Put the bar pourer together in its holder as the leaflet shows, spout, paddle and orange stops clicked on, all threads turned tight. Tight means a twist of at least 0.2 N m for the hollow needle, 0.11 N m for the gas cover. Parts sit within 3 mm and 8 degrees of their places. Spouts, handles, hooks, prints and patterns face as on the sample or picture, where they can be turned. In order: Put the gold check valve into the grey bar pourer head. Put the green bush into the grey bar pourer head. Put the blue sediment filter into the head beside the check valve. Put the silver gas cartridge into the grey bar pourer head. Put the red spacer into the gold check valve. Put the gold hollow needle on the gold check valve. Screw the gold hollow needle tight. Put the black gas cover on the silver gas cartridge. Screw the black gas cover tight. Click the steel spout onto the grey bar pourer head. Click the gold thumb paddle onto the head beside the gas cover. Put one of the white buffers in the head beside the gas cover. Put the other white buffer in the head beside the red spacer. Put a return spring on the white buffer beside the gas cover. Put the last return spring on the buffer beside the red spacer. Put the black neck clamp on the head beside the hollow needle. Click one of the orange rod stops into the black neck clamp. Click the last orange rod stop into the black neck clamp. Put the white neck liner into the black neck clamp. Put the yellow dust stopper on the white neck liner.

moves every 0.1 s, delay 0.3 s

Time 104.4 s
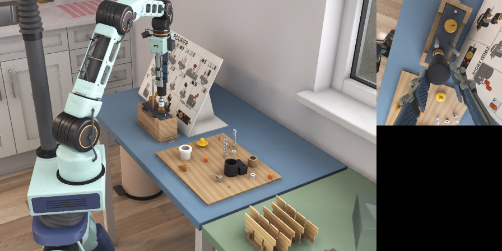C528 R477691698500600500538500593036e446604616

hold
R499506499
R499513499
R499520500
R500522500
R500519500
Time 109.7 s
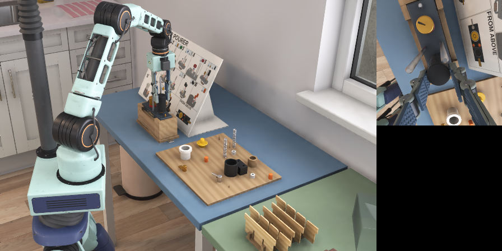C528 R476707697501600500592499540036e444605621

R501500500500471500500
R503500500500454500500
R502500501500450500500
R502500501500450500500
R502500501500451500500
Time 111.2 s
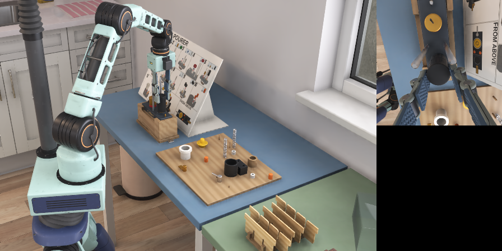C528 R476707697500600500583500556036e444605620

R499501500500508501506
R501500500500471501500
R503499500500454500500
R503500500500450499500
R502500501500450499500
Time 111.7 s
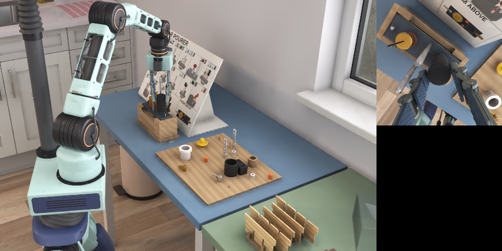C528 R475707697501600500600499492042e440605622

R502500502500450500500e508502499
R502500502500451500500
R500500502500457499488
R500500500500491500500
R499500499500530500500
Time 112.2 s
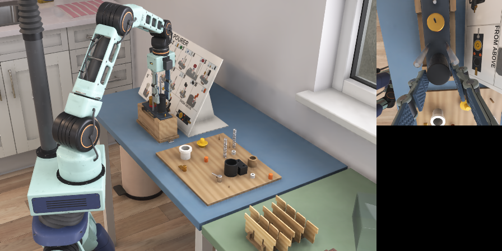C528 R477707697500600500567500574042e446606620

R499500498500547500500
R498500498500550501500
R498500499500550501493
R498500499500549501504
R498501499500549501500
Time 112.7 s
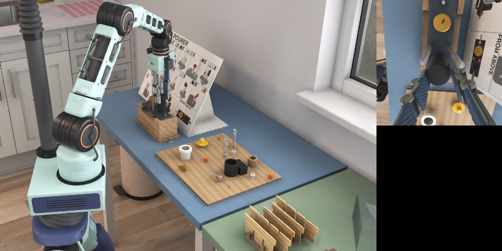C528 R476707697500600500577500564036e444605620

R498501500500546501500
R499501500500528501500
R499500500500510501500
hold
hold
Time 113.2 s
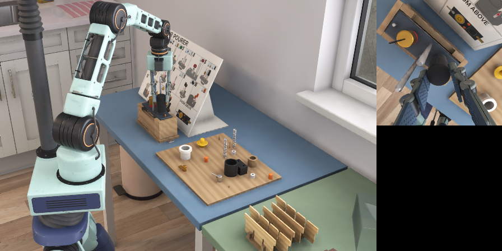C528 R476707697501600500598499482036e440605622

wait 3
R499500499
hold
hold
R500500499500480501510
R501500499500459501506
R502500500500450500500e509501497
R503500501500450500500
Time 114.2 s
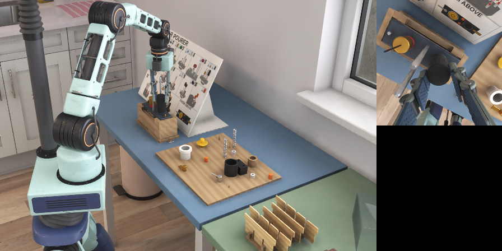C528 R475707697501600500598499482036e440605622

R502500501500451500500
R502500501500450500500
R502500502500450499500
R501500502500457499488
R500500500500492500500
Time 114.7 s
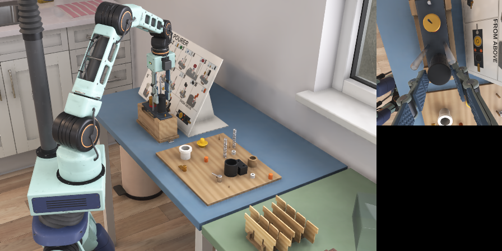C528 R476707697500600500567500574042e446606620

R499500499500530501500
R498500498500547501500
R498500498500549500500e486497504
R498500499500549501492
R497501499500550501500
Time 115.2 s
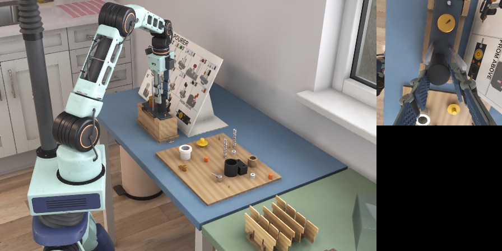C528 R477707697500600500571500571036e446606620

R497501499500549501500
R497501500500542501510
R499501500500508501506
R501500500500471501500
R503500500500453500500
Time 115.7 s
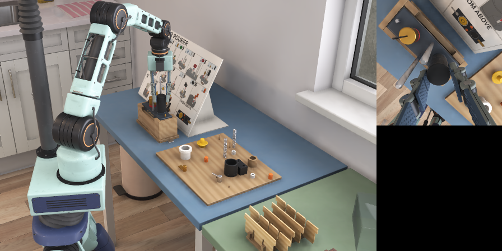C528 R476707697501600500600499496036e441605622

R503500500500450499500
R502500501500450499500
R502499502500450500500e508502498
R502500502500450500500
R501500502500457499488
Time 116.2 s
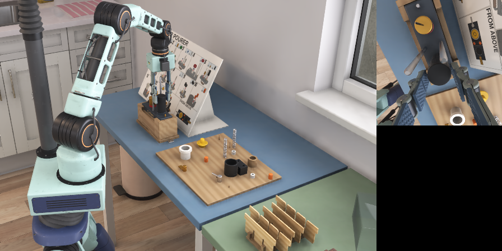C528 R476708697500600500585500552042e444605621

R500500500500492500500
R499500498500530500500
R498500498500547500500
R498500498500550501500
R498500498500549501493
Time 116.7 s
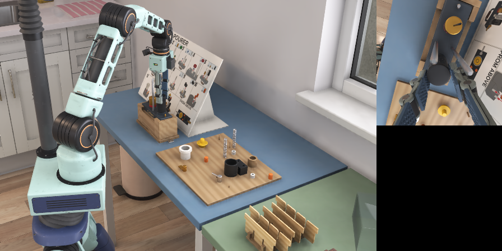C528 R477707697500600500556500583036e447606620

R498500498500549501500
R498500499500550502500
R498500499500543502510
R499500499500508501506
R500500499500470501500e504501499
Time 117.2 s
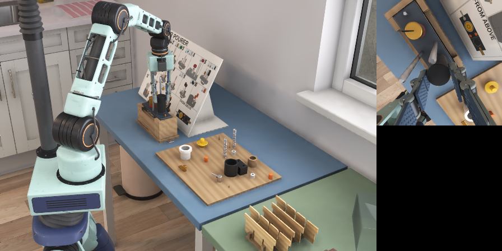C528 R476707697501600500599499513036e442605621

R502500500500453500500
R503500501500451500500
R502500502500451500500
R502500502500450499500
R501500502500451499500
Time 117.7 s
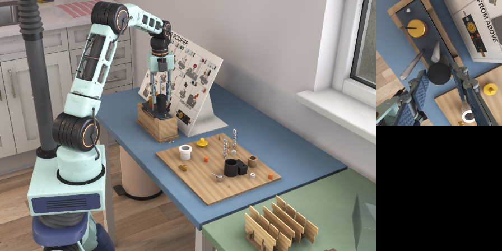C528 R476708697500600500593500536042e442605621

R501500501500457500488
R501500500500492500500
R500500499500529500500
R497500499500547500500
R497500499500550501500
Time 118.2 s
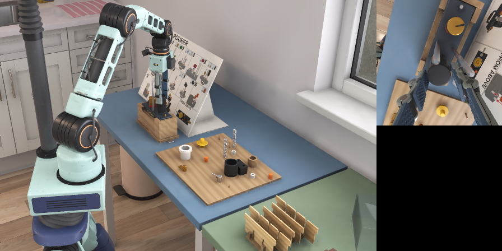C528 R477708697500600500538500593039e448607620

R497500499500550501493
R497500499500550501504
R497500499500549501500e487498505
R498500500500543501510
R499500500500508501506
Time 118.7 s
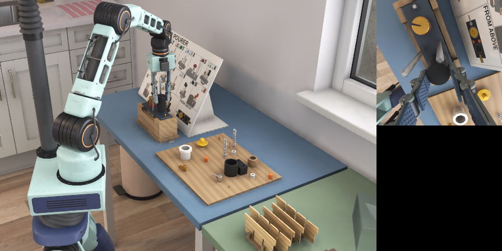C528 R476708697500600500598500522036e443605621

R502500499500470500500
R503500500500453500500
R502500501500450500500
R502500501500450499500
R502500501501450499500
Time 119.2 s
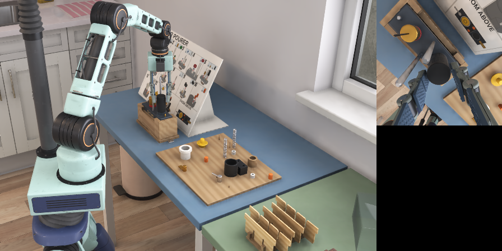C528 R476708697500600500598500517042e441605622

R501500501500450500500
R501500501500458500488
R501500501500493500500
R499500499500529500500
R498500498500547500500
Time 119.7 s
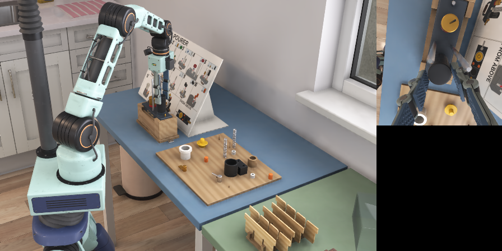C528 R476708697500600500545500589042e447606620

R498500498500550501500e486498504
R498500499500550501493
R497500499500549501500
R497500499500549501504
R497500500500547501500
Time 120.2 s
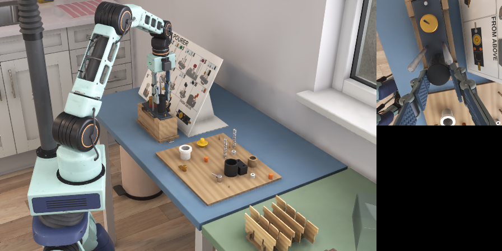C528 R476708697500600500588500548036e444605621

R498500500500528501500
R499500500500510501500
hold
hold
hold
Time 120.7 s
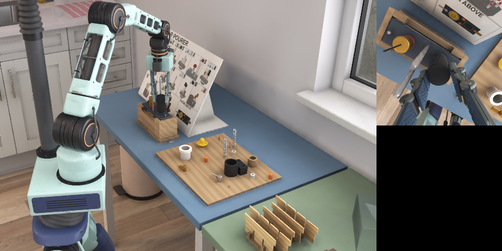C528 R475708697501600500598499478036e439605622

hold
hold
R500500499500479501510
R501500499500458501506
R502500500500451500500
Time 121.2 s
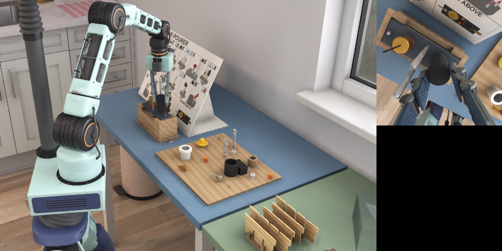C528 R475708697501600500598499478036e439605622

R503500501500451500500
R502500502500450500500
R502500501500450499500
R502500501500451499500e507501498
R501500502500457500488
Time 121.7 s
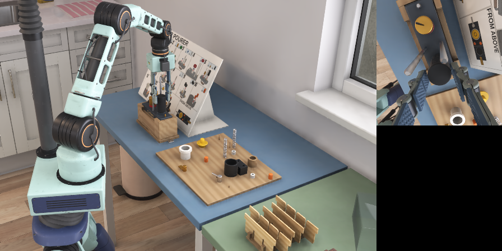C528 R476708697500600500585500553042e444606621

R500500501500492500500
R500500499500529500500
R499500498500547500500
R499500498500550500500
R498500498500550501492
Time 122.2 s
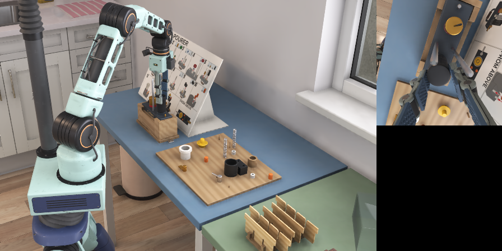C528 R477708697500600500548500587036e448606620

R498500498500550501500
R498500498500550501500
R497500498500546501500
R498500499500529501500
hold
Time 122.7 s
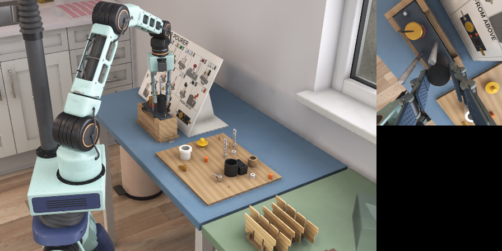C528 R476708697500600500599500513036e442605621

hold
hold
R499500498500490501510
R500500498500479501506e502501499
R501500499500474501500
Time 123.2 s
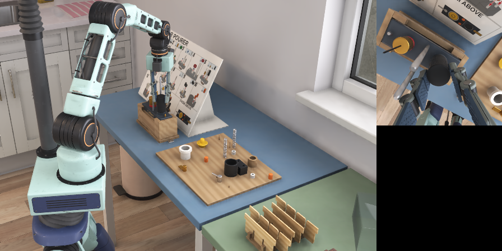C528 R476708697501600500598499478036e440605622

R501500501500476500500
R501500501500485500500
R500500500
hold
R500500500500500500488
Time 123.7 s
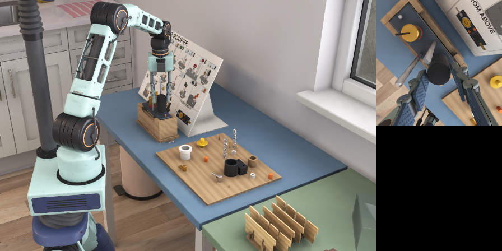C528 R476708697500600500599500514042e441605622

hold
hold
R499500500
hold
R499500500500500500492
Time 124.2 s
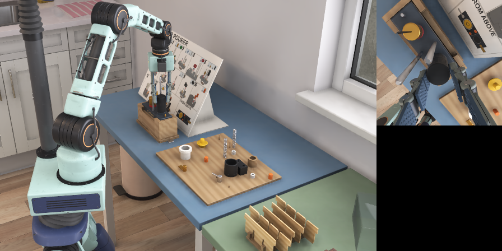C528 R476708697500600500599500516036e442605622

R499500500500502500500
R499500500500508500500
R499500500500514500500
R499500499500512500500
hold
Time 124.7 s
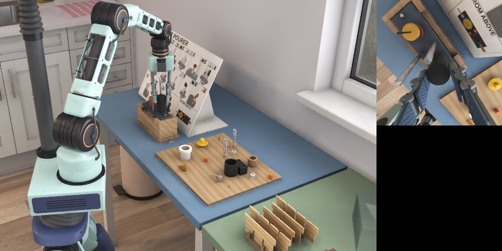C528 R476708697500600500599500514036e442605622

hold
hold
R499500499499502501510
R499500499499502501506
hold
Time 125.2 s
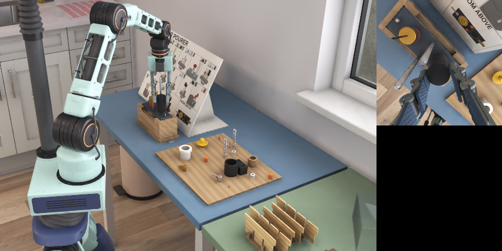C528 R476708697500600501600500503036e441605622

R500500500
hold
hold
R500498500
R500491500
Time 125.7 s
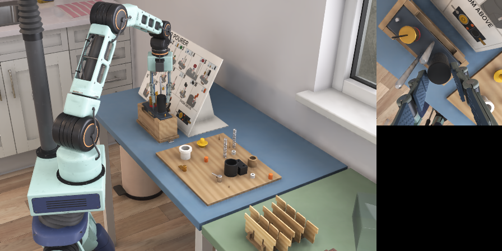C528 R475708697500600500600500501042e441605622

R501483500501499499500
R503474496
R505470491500498500500
R510478484499496500500
R515491476499493500482
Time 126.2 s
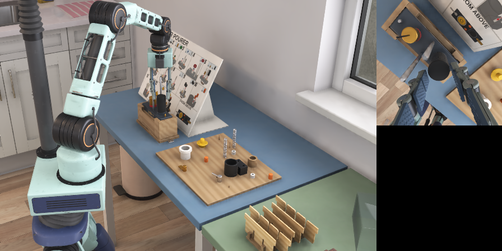C528 R476703696500600501600500502042e440604621

R520503467500491500500
R525512460500490500500
R527516457500489500500
R527516457500489500500
R527516456499489499500
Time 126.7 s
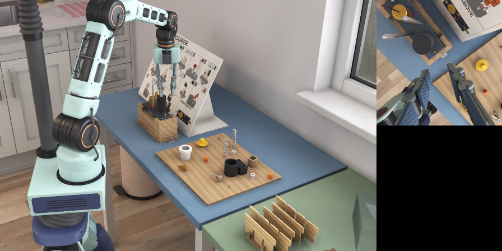C528 R484696684500600501599500514026e440600612

R528516456499488499500
R528517457500488500500
R527516456500489500500
R527516456499489499500
R527516457499489499500
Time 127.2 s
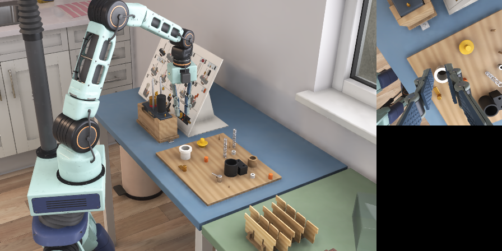C528 R499705660500600501594500535024e444596602

R527516457499488499500
R527516456500488500500e513502493
R528516456500489500500e515504493
R528517457499489499500
R527518457499488499500
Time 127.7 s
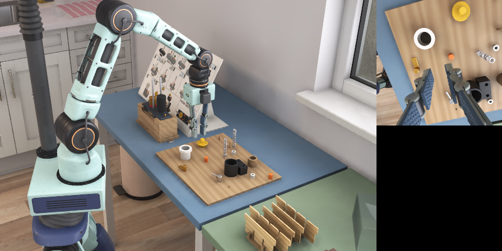C528 R515715633500600501583500556024e452597595

R525518460500489499500
R520522468500492499500
R513525479499495499500
R506522491499497500500
R502516497
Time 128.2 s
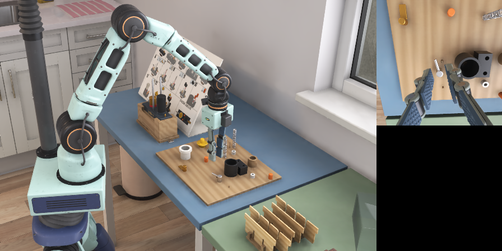C528 R528724613500600501571499570024e460600590

R501509500
hold
hold
hold
R499505500
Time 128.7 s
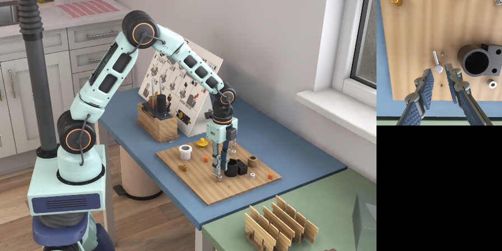C528 R530733609500600500568500573024e467604589

R498511499
R499516499
R500517500
R500514500
R499510500
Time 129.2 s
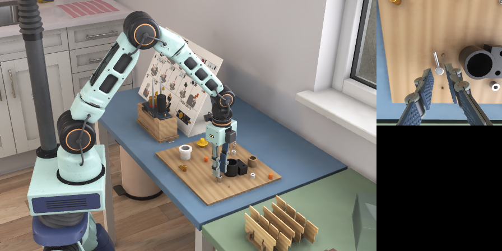C528 R530737609500600500569500573024e469606590

hold
R500501500
R500500500500500499484
hold
R500500500500500500500
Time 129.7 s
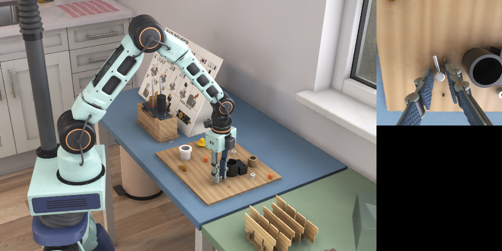C528 R530742609500600500569500573024e472607591

hold
hold
hold
hold
hold
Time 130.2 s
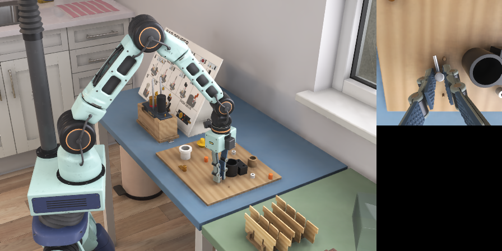C528 R530742609500600500569500573015e472607591

R500491500
R500481501
R498470503
R496462506
R491461515500501500500
R484466525500502501500
R479473535500502501500
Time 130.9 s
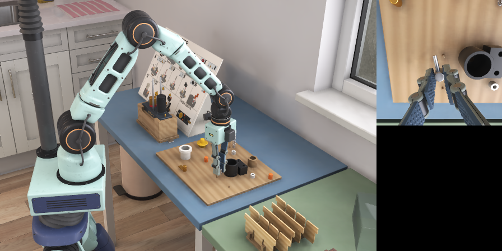C528 R529732610501600500569499573015e467604590

R476477541500502501500e479492512
R475479542500503500500
R475479542500503500500
R475479541500502501500
R475479542500502501500
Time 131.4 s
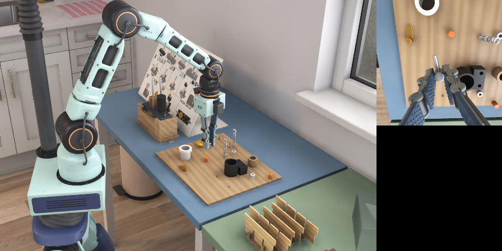C528 R519716627501600500571499570015e455597592

R475480542500502501500
R474479543501502500500
R474479542501503500500
R475479541
R476479542500502501500
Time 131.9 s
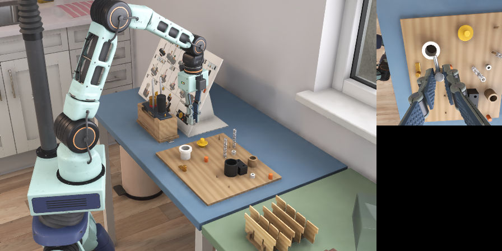C528 R504703652501600500575500567015e445595597

R475479543500503501500
R475480543501503500500
R475480542501502500500
R475479541500502501500
R475479542500503501500
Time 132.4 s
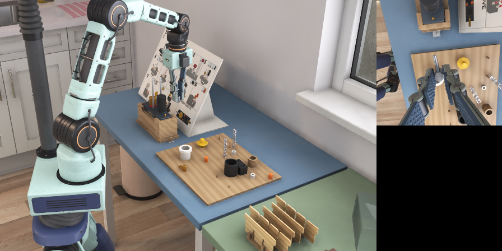C528 R491693673500600500578500563015e443596602

R475479543
R475479542501502500500
R475479542501503500500e494515529
R475480542501503500500
R476481541500502500500
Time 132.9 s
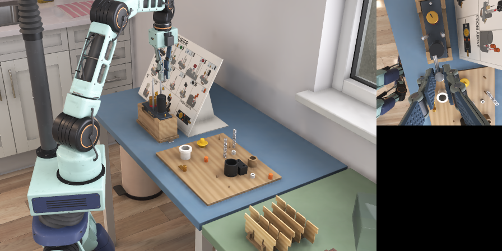C528 R478681696500600499580500559015e443601614

R478484538500502500500
R482494532501502500500
R486506525
R492521516501501501500
R496535509
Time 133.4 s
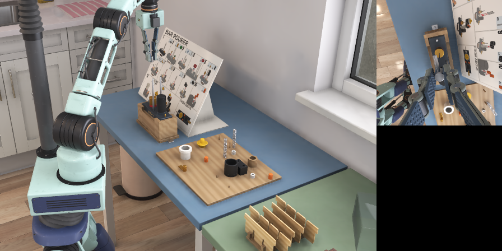C528 R464671719501600500583500555015e440615635

R499545503
R500550501
R500552500
R500551500
R500545500
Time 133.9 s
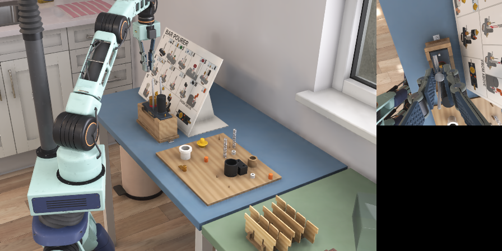C528 R461688723500600500584500554015e440618638

R501536500
R501526500
R500517500
R500509500
hold
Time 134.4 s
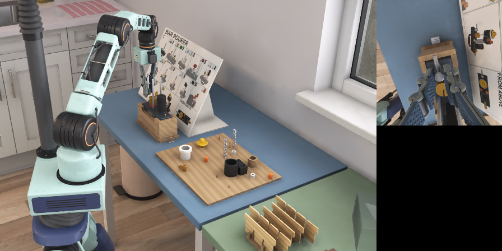C528 R461712723500600500584500554015e441621640

hold
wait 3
R500502500
R500504500
R500505499
R500505499
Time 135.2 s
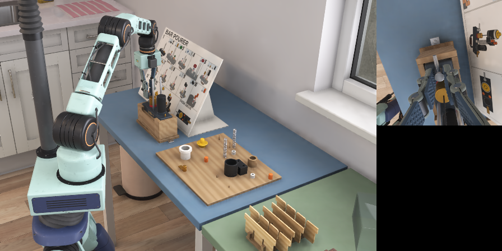C528 R461715724500600500584500554015e442622640

R500505500
R500505500
R500504500
R500504500
R500505500
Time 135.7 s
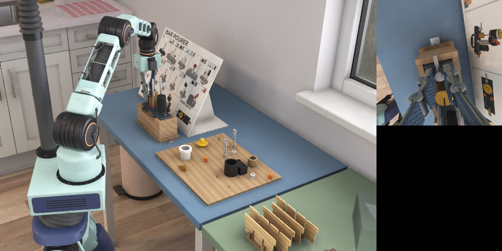C528 R461718723500600500584500554015e442623641

R500505500
R500505500
R500506500
hold
hold
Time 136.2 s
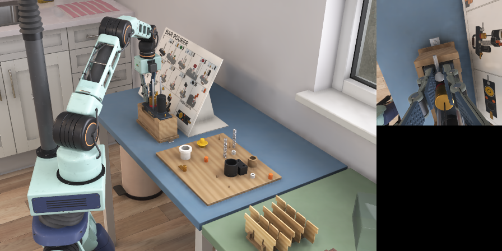C528 R461720723500600501584500554015e442623641

R500502500
R500500500499500500510
R500499500499500500505
R500499500500500500500
hold
hold
